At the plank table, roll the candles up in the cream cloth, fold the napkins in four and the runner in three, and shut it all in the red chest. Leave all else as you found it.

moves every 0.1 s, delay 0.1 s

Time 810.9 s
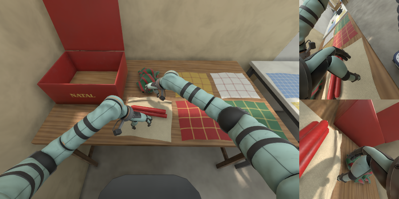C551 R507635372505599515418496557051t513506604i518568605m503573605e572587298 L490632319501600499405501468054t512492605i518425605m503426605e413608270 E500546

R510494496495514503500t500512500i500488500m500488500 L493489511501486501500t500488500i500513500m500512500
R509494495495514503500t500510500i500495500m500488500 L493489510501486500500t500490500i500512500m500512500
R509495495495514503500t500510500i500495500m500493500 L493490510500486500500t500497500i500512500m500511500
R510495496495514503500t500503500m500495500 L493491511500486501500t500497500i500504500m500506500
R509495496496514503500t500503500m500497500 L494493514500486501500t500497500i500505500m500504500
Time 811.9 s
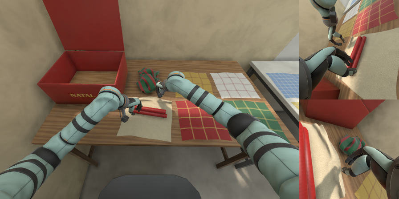C551 R517633368499600500462500592015t513525604i517552605m503554605e578591293 L483626336500600499435500424017t513475605i518445605m503446605e416607275 E500546

R509501498500515500500 L495498521501486501500t500501500i500501500
R509502498500515499500 L495498521501487501500m500499500
R508504498500515499500 L495499521501487500500
R506506498500515500500e494504499 L495498521501487500500
R504506499500512500500 L495498521501486500500
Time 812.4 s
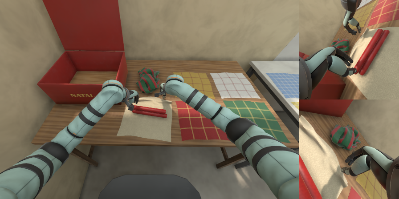C551 R522635368500600500491500600016t513525605i517554606m503554606e577594291 L480626349500600499457499410016t512475604i518446605m503446605e421606279 E500546

R501506499500508500500 L495499521501486500500
R500504499500504500500 L496503522500487500500
L496508524501489500500
L498516525501492501500
L500522525501494501500
